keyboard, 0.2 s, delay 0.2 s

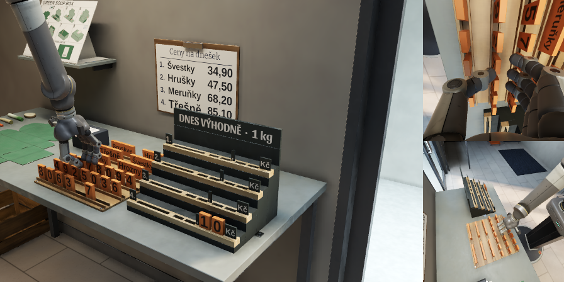R -451 565 1338, 10 99 14, 58 -17 80, 20, tips 0 -7 173, 30 37 178, 0 36 178, -30 37 178. Camera 1517, 0 34 94, 100 0 0

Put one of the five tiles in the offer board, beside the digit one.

-
